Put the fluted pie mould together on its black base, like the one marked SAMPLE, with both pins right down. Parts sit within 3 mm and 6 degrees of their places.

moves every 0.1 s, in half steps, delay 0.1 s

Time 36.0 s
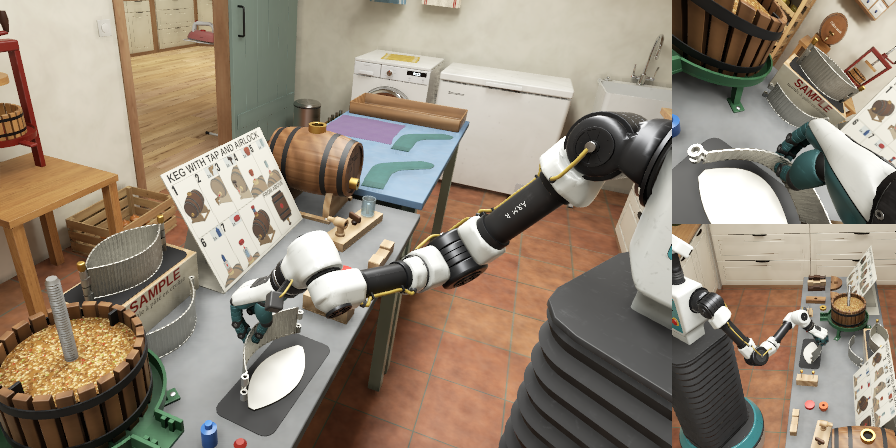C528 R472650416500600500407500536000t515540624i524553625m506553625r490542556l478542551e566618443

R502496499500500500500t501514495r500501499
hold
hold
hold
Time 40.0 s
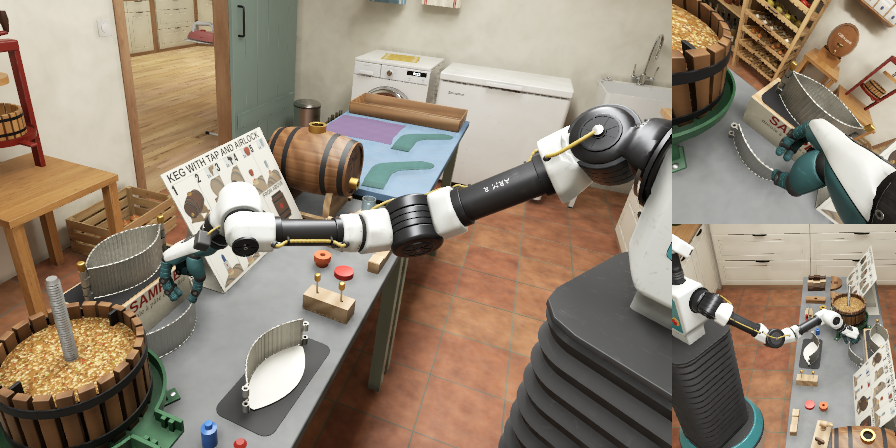C528 R436642433497599490403500524019t515530625i523564625m506564625r490540566l479539559e543599439

hold
hold
R503510498
R503526498
R503540498
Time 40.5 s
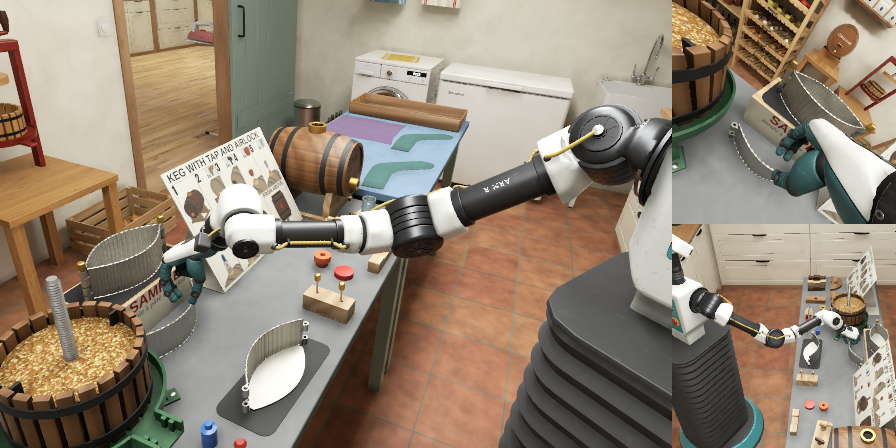C528 R436644433497599490403500524019t515530625i523564625m506564625r490540566l479539559e543599438

R503542498
R503542498
R504536500t500507499i500496500m500495500
R504524500
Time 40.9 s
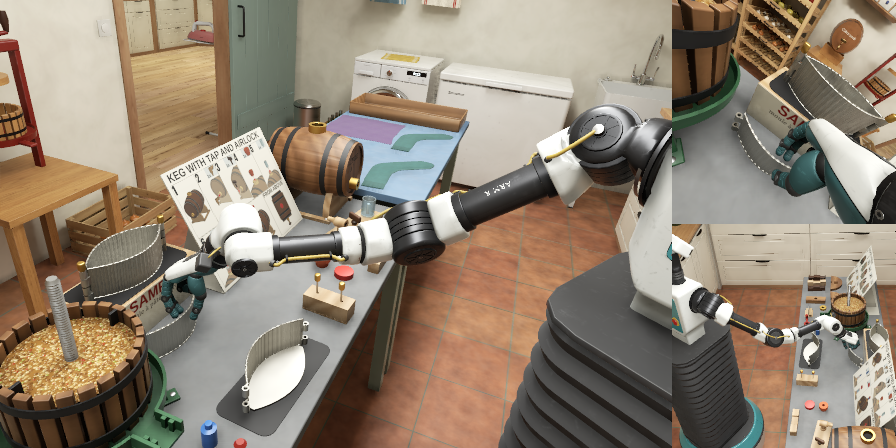C528 R436653433497599490403500524019t515530625i523564625m506564625r490540566l479539559e543601435

R504512500t500506500i500495500m500495500
Rt500504500i500495500m500495500
Rt500503500i500495500m500495500
R502496499i500495500m500495500
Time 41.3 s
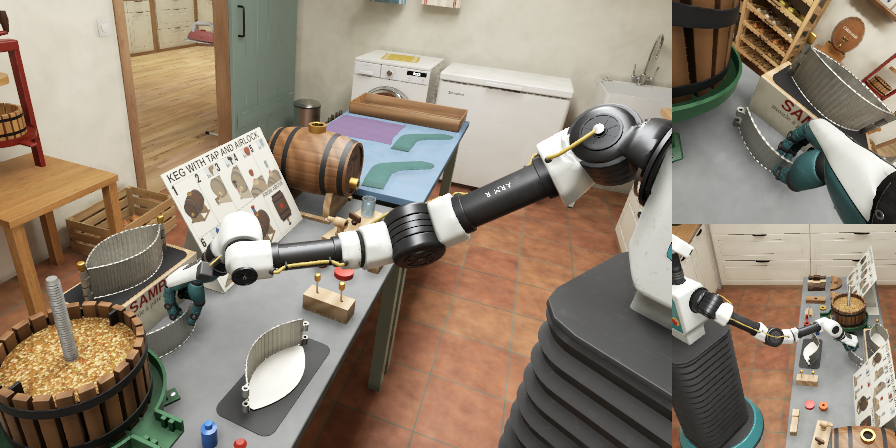C528 R436657433497599490403500524006t515537624i523558625m506557625r490540566l479539559e543601433

Rt500499500i500495500m500495500
Ri500495500m500500499
R504496500t501505499i500499499m500499499
Rt502513496i499497498m500497498r500500498l500501498
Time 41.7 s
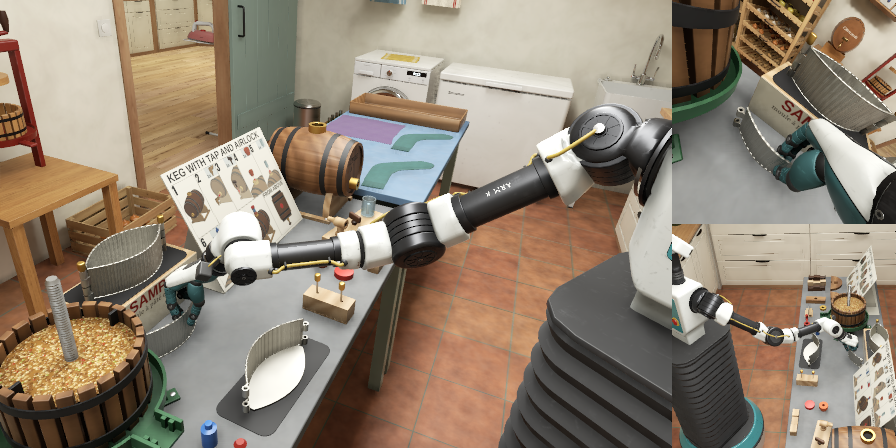C528 R436657433497599490403500524003t515536625i524553626m506554625r490540566l479539559e542601433

Rt502519493i498495497m499493497r500500497l501500497
Ri498493497m499492496l501500497
Ri498492497m499491496r500500497l501500497
Rr500500497
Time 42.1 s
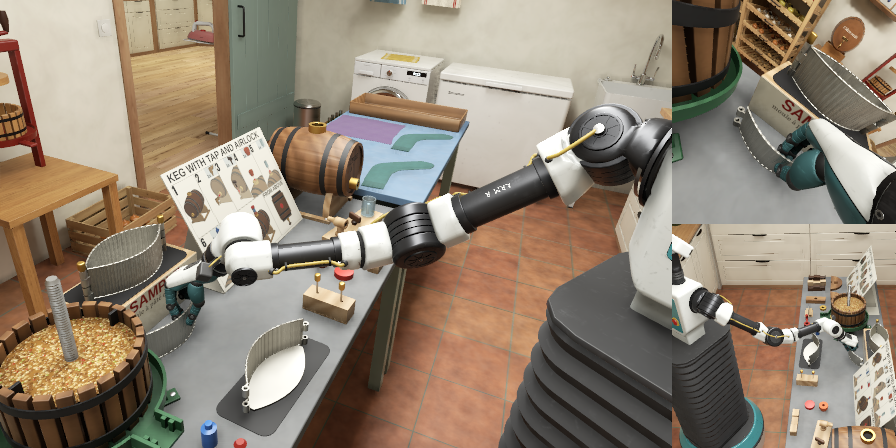C528 R436657433497599490403500524000t515540624i523554625m506554625r490540563l479539556e542601433

Rl500500498
Rr500501497l500500498
hold
Ri499493497r500501497l500501498
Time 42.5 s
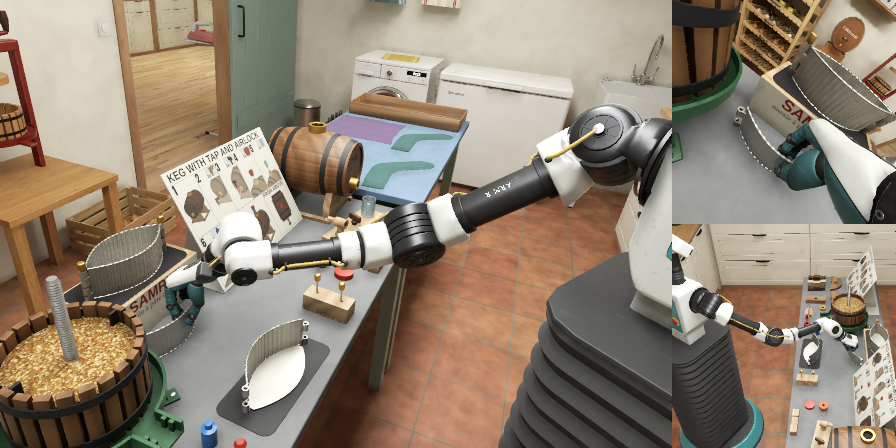C528 R436657433497599490403500524000t515540624i523554625m506554625r490540559l479539554e542601433

R506494501
hold
Rr500501499l500501499
hold
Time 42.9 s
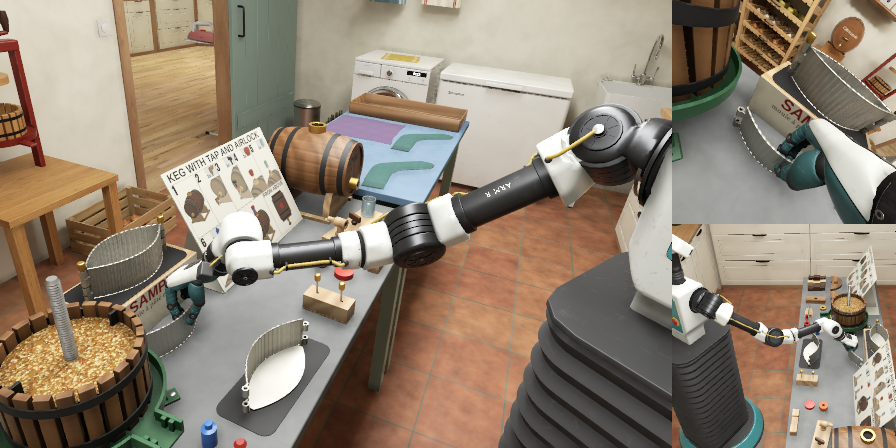C528 R436657433497599490403500524000t515540624i523554625m506553625r490541557l478541552e543601433

hold
R504476500t501515494r499501499l500501499
R508454502
R518426506
R528408506
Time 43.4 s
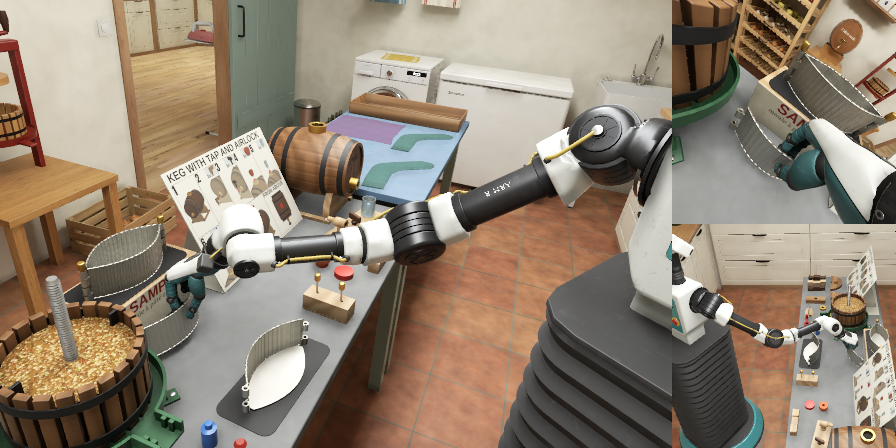C528 R437652433497599490403500524000t515540624i523554625m506554625r490542556l478542551e543601436

R536396506
R547398499499502498500
R567426479499506498500
R588458459499508498500
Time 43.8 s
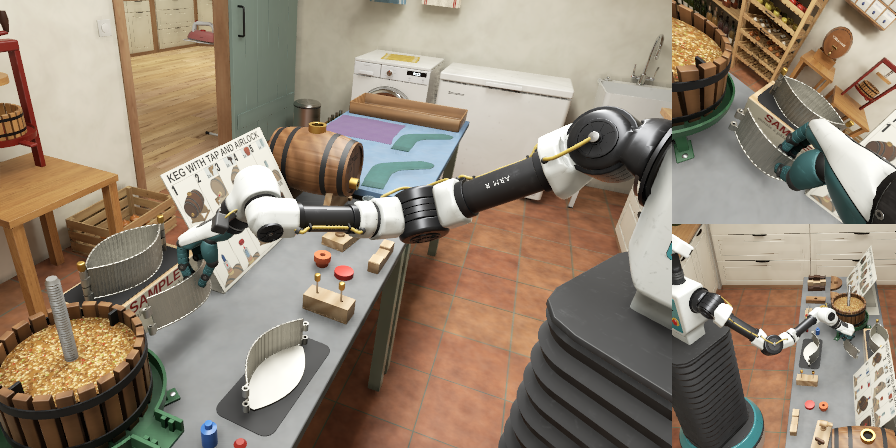C528 R443634434497599490403499525000t515540624i523554625m506554625r490542556l478542551e548599450

R600482445499508498500t501514495m500490495r500501500
R601490442500508500500
R602494441500510500500
R601496442499510498500
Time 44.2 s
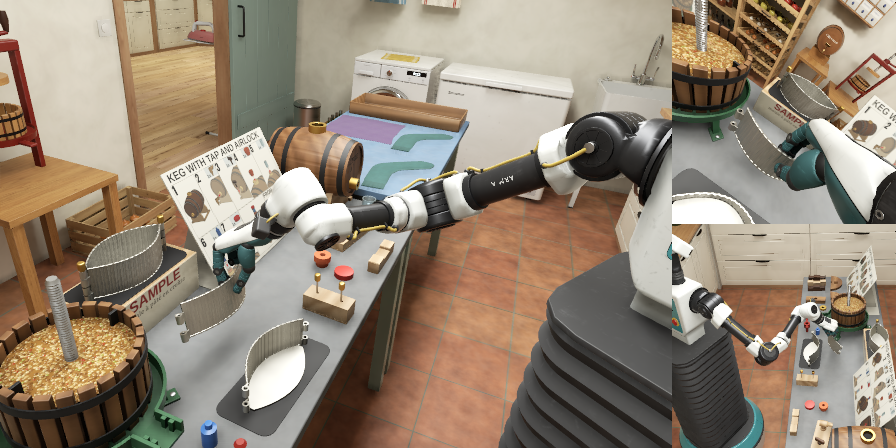C528 R465629423496599491405499531000t515540624i523554625m507554625r490543556l478542551e557599462

R600496440499510498500
R598496441499510498500
R598496441501510497500
R592498443501510497500
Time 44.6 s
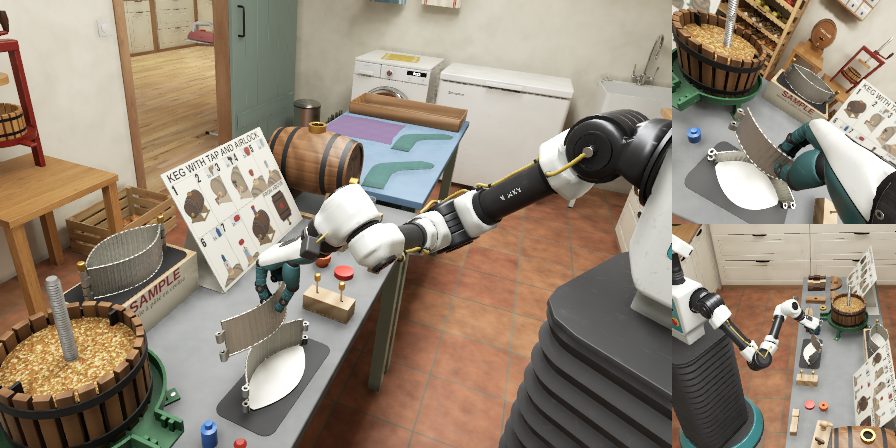C528 R485628412495599490408499538000t515540624i524554625m507553625r490543556l478542551e566608459

R576506452499508498500
R556514465500506500500
R531518481
R514514492
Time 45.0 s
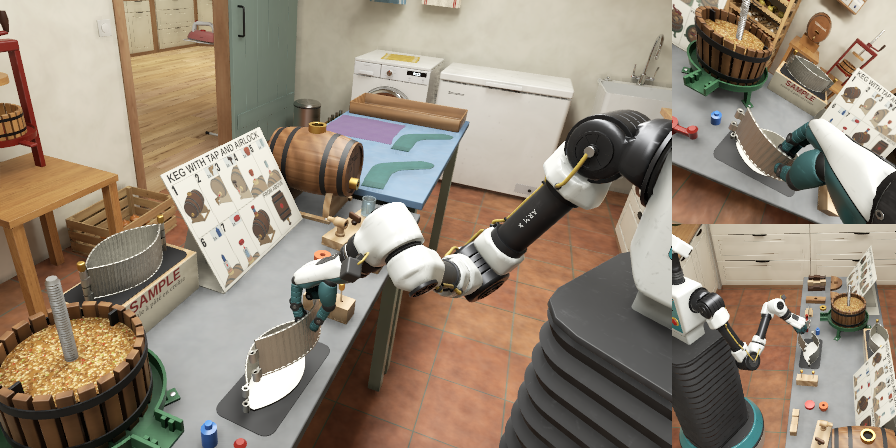C528 R499631404495599491410499543000t515540624i524554625m507553625r490543556l478542551e577623442

R503508498
hold
hold
Rm498490494
hold
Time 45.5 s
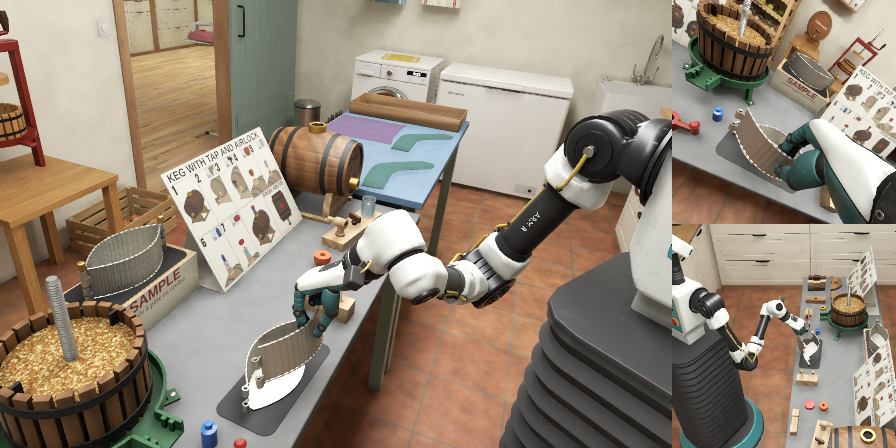C528 R500633403495599491410500543000t515540624i524554625m507553625r490543556l478542551e580625439

hold
hold
hold
R500498496
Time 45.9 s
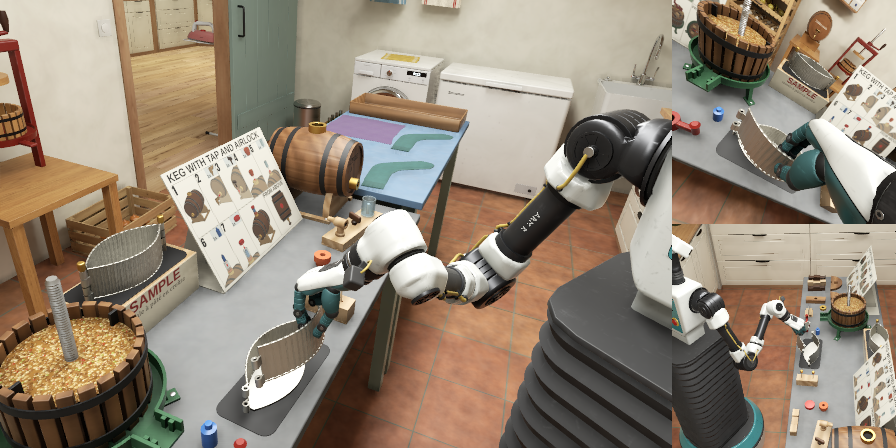C528 R500633403495599491410500543000t515539624i523554625m506553625r490543556l478542551e580625439

hold
hold
hold
hold
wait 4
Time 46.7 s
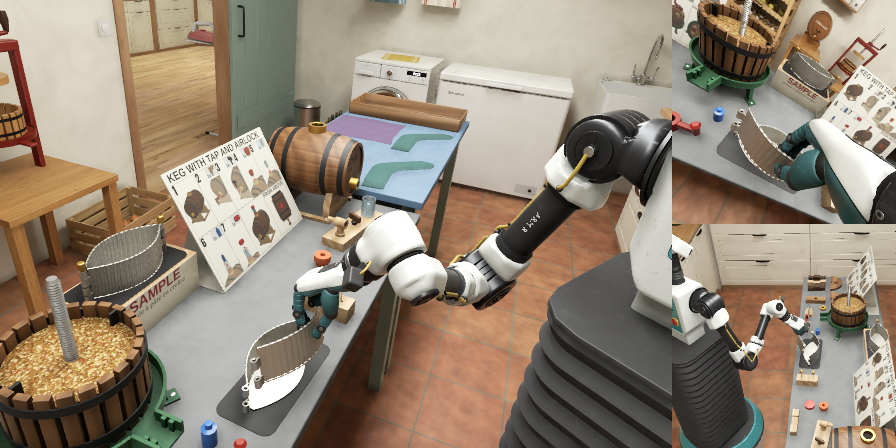C528 R499633403495599491410500543000t515539624i523554625m505553625r490543556l478542551e580625439

R501514502500496500500
R501534502500490500500
R503556501
R502568499
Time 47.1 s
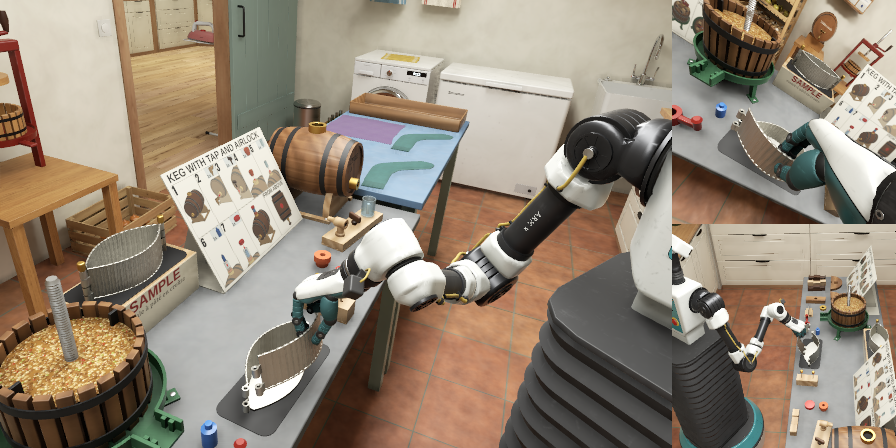C528 R499638403496599491408500539000t515539624i523554625m505553625r490543556l478542551e582625441

R502568499
R501558497
R497546499
R495538503
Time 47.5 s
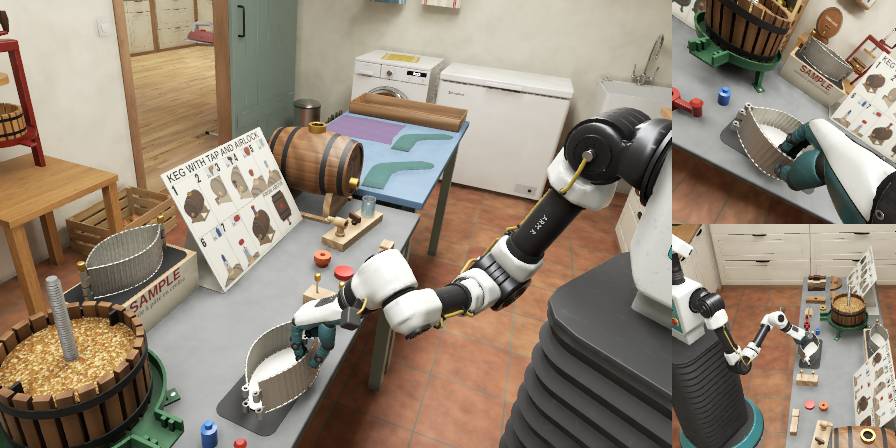C528 R499652403496599490408500539000t515539624i523554625m505553625r490543556l478542551e589627441

R490520506
R485506507
R483500506
R484498505
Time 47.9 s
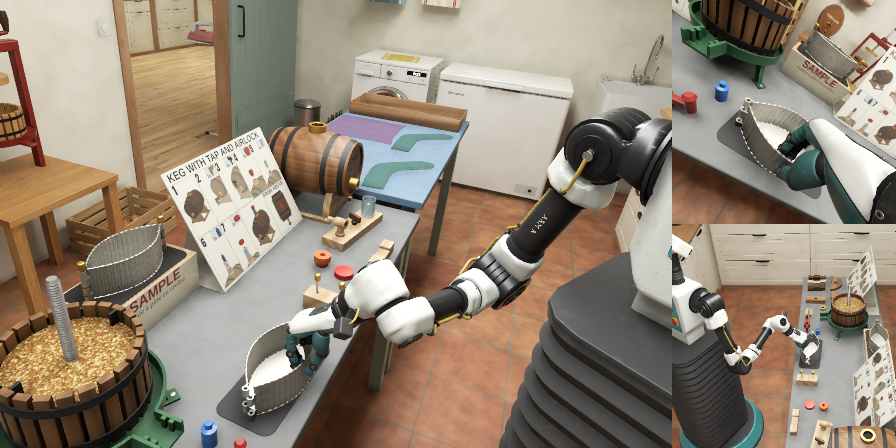C528 R497656405496599490408500539000t515539624i523554625m505553624r490543556l478542551e589626442

R489498505
R492498503
hold
Rt500511496i499496499m500493496
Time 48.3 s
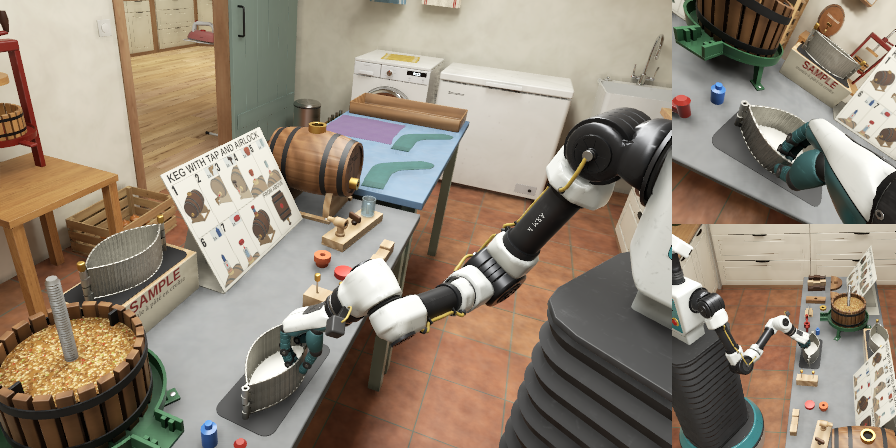C528 R494656406496599490408500539000t515539624i523553625m505552624r490543556l478542551e586625443

R500504500t500504499i500499500m500498499
R500508500t500499500i500501500m500501500
Rt500498500i500504500m500504501
Rt500496500i500506500m500506501
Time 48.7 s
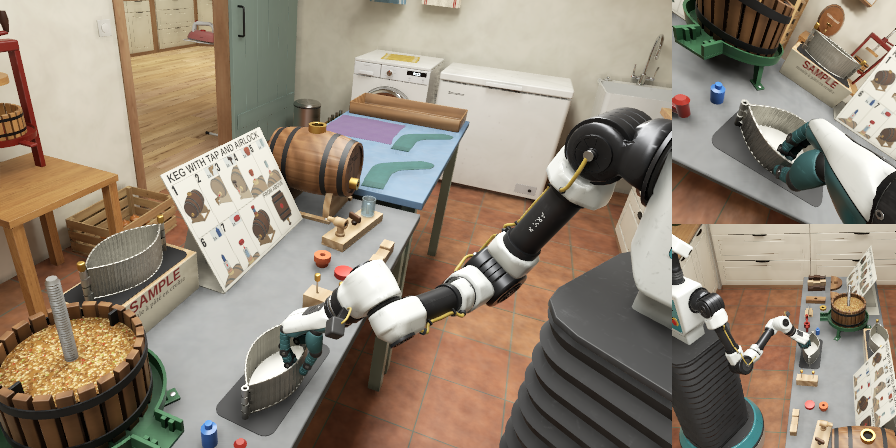C528 R494657406496599490408500539002t515536625i523554625m506553624r490543556l478542551e587625443

Rt500492499i500509500m500510500r500498503l501498503
Rt500492499m500508500r500499503l500499503
Rt500496500r500498507l501498506
Rr500500504l500499504
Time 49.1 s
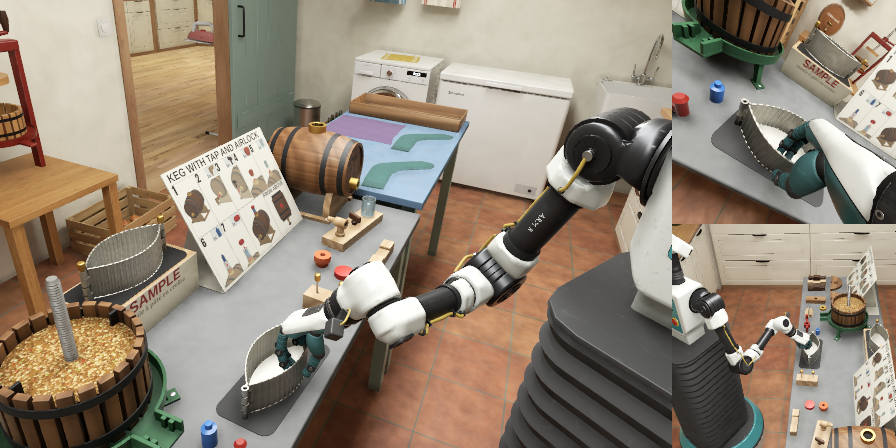C528 R494658406496599490408500539019t515529624i523563625m506563625r490542559l478541553e587626443

R501488497r500500503
R501472497r500500502l500500502
R501448497500498500500m501501500r500500502
R498424497502496499500i500501500r500500502l501500502
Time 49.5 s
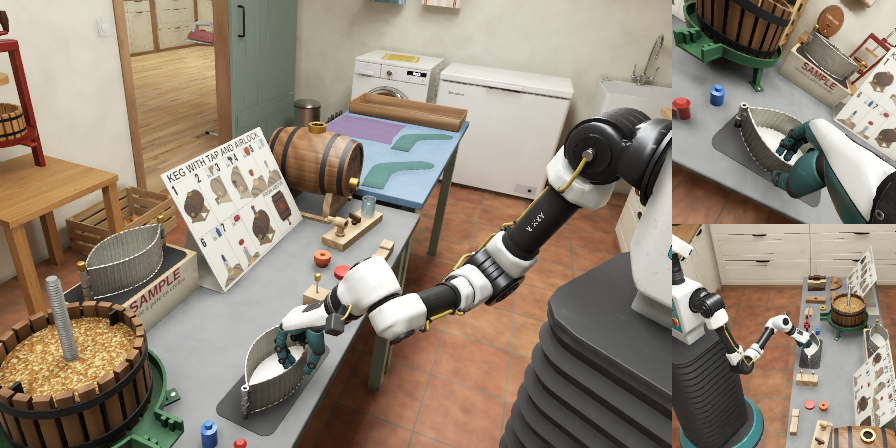C528 R494654406496599490408500539020t515529624i523564625m506564625r490541563l478540558e586625443

R491414489506482499500
R477416479510462496500r500499501
R474434474512454497500r500499501
R476450477512458497500
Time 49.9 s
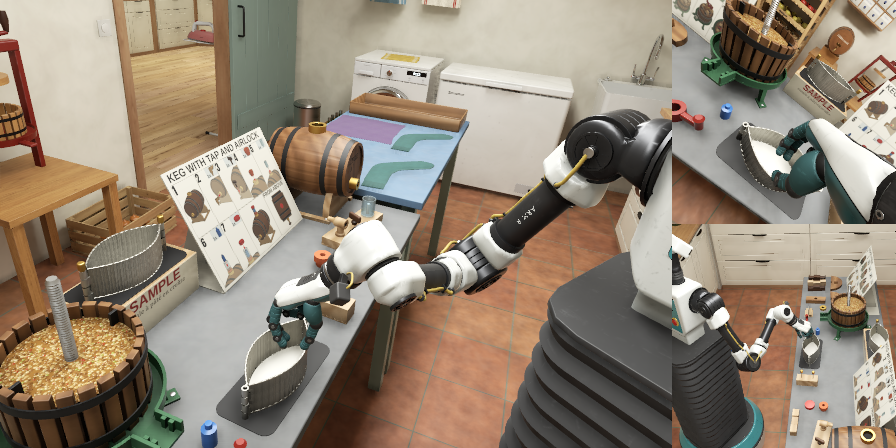C528 R491638403498600495402499522021t515529624i523564625m507565625r490541565l479540559e577622446

R484468482509470499500
R490480487504482500500
R496490493502492499500
R501494497500496500500
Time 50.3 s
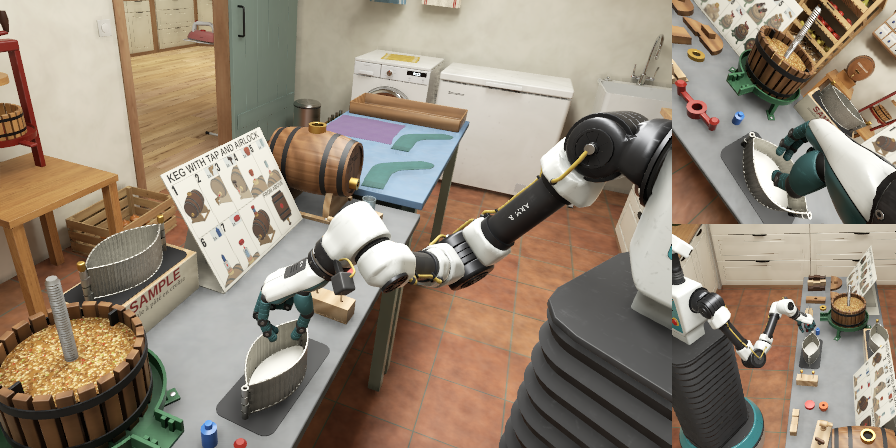C528 R488633400500600500400500503021t515529624i523564625m507565625r490540566l479540559e570619445

hold
hold
hold
B499500496
B496499484
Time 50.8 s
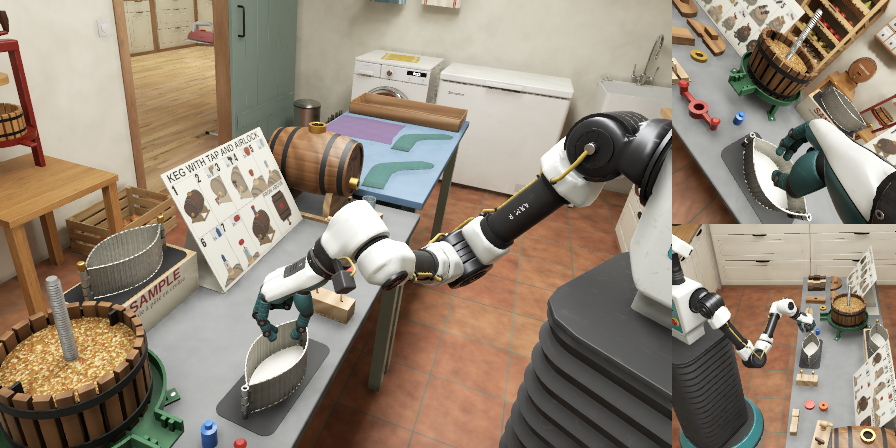C528 R488632400500600500400500502021t515529624i523564625m507565625r490540566l479540559e570618445

B492498467
B487498452
B484498441
B483497435
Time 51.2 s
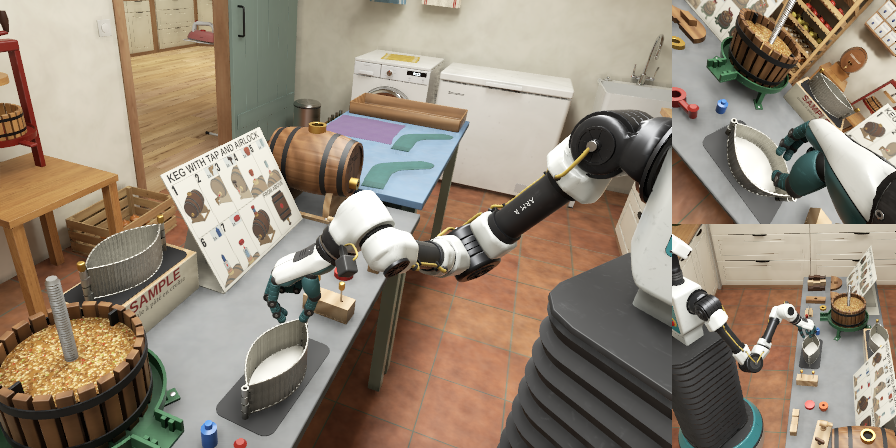C528 R492633416500600500401500511021t515529624i523564625m507565625r490540566l479540559e578618454

B483497433
B484498437
B486498447
B489498459
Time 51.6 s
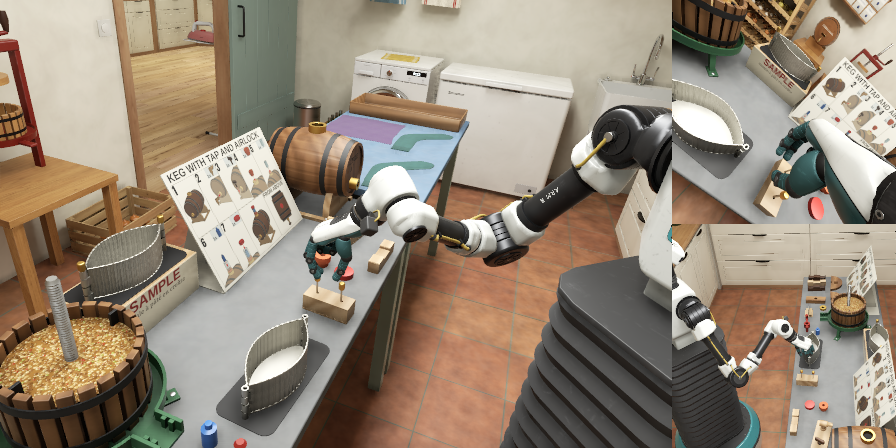C528 R505632445500600500404500528021t515529624i523564625m507565625r490540566l479540559e598618468

B494499476
hold
hold
hold
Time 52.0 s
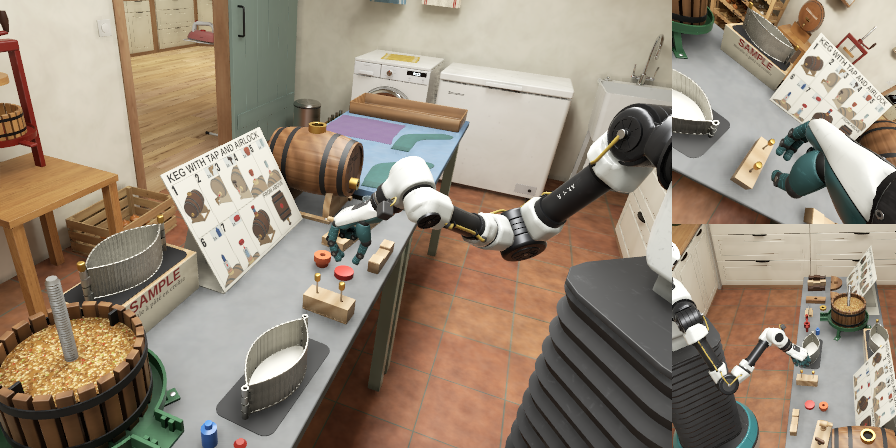C528 R515632461499600500407500538021t515529624i523564625m507565625r490540566l479540559e607618473

hold
hold
hold
hold
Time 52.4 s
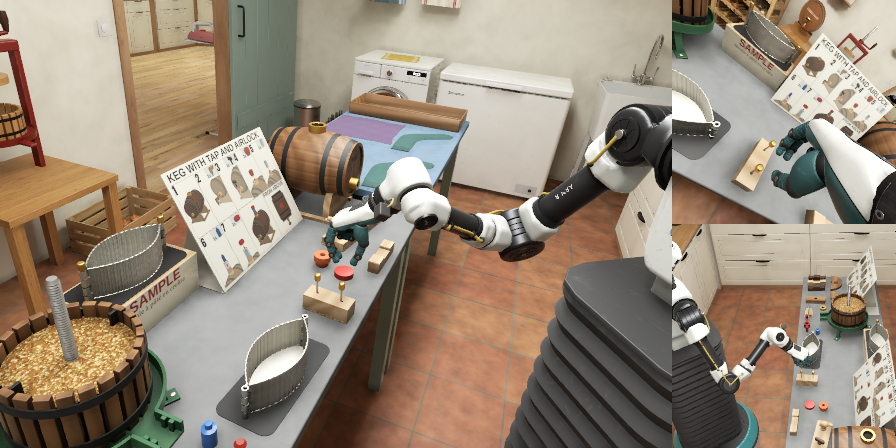C528 R514633461500600500407500537021t515529624i523564625m507565625r490540566l479540559e607618473

hold
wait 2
R500510493
R498524489
R496540486
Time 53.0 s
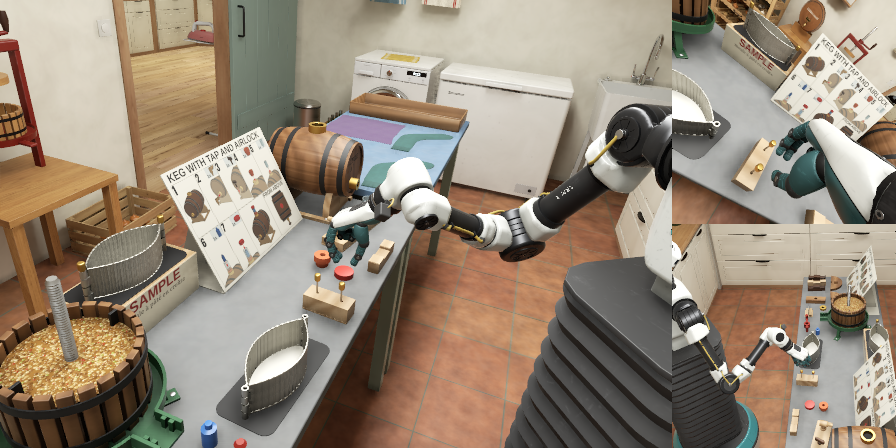C528 R514633460500600500407500537021t515529624i523564625m507565625r490540566l479540559e607619472

R495548484
R499546487
R500536493t500505500i500497500m500496500
R501522497
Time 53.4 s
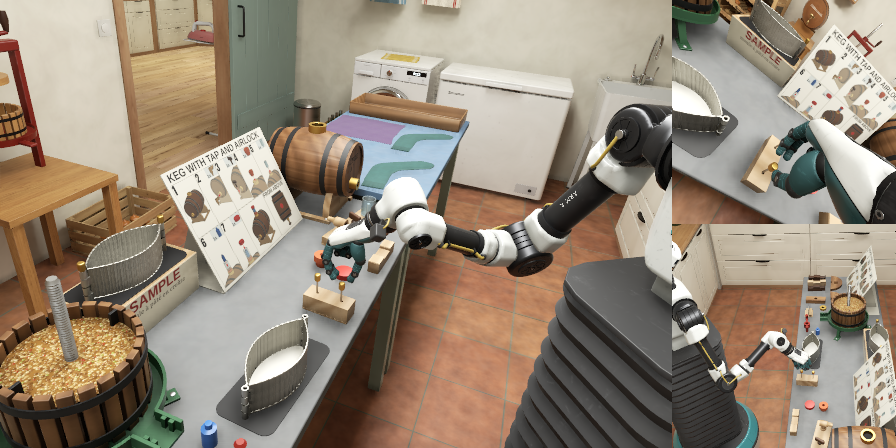C528 R513643458500600500407500537021t515529624i523564625m507565625r490540566l479540559e610623465

R502512499t500505500i500497500m500496500
R502504499t500505500i500496500m500496500
Rt500504500m500496500
Rt500505500i500496500m500495500
